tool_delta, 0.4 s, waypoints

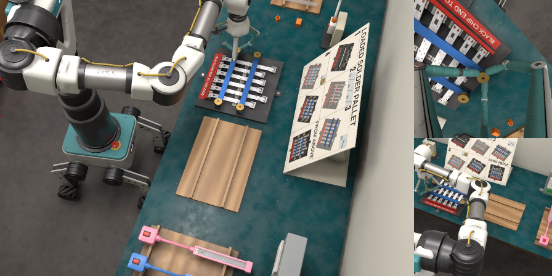R 58 1244 972, 0 100 0, 15 0 99, 18, tips 0 -15 166, 14 4 166, -12 11 166. Base. Camera 1253, -3 89 46, 100 4 0

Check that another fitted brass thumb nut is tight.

R500500499501499510485t500512493i482499492m512483491 B500500500
